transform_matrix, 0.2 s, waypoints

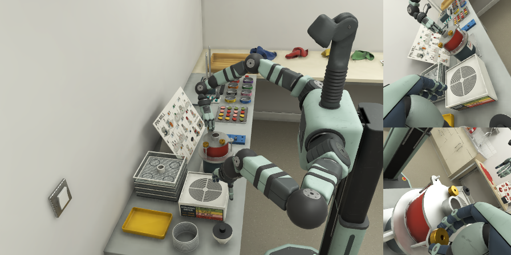R 523 -294 214, 1 0 -100, -41 91 0, 19, tips 14 22 104, 20 54 105, 5 54 105, -9 36 47. L 387 200 294, 0 0 -100, -50 87 0, 81, tips 13 11 103, 18 -89 104, 3 -90 105, -11 -90 102. Base. Camera 289 1048 1118, 20 -81 -55, -98 -20 -5
right matrix: -0.911 -0.412 0.009 0.523 -0.412 0.911 0.004 -0.294 -0.009 0.000 -1.000 0.214; gripper: 0.019; thumb: 0.014 0.022 0.104; index: 0.020 0.054 0.105; middle: 0.005 0.054 0.105; ring: -0.009 0.036 0.047
left matrix: -0.868 -0.496 0.001 0.387 -0.496 0.868 0.003 0.200 -0.003 0.002 -1.000 0.294; gripper: 0.081; thumb: 0.013 0.011 0.103; index: 0.018 -0.089 0.104; middle: 0.003 -0.090 0.105; ring: -0.011 -0.090 0.102
base: 0.000 0.000 0.000

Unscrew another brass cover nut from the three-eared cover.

right matrix: -0.203 -0.979 0.001 0.523 -0.979 0.203 0.002 -0.292 -0.002 -0.001 -1.000 0.216; gripper: 0.005; thumb: 0.012 0.043 0.097; index: 0.018 0.043 0.102; middle: 0.004 0.046 0.101
left matrix: -0.874 -0.485 0.000 0.387 -0.485 0.874 0.006 0.201 -0.003 0.005 -1.000 0.294; thumb: 0.013 0.010 0.103; index: 0.018 -0.090 0.104
base: 0.000 0.001 0.000
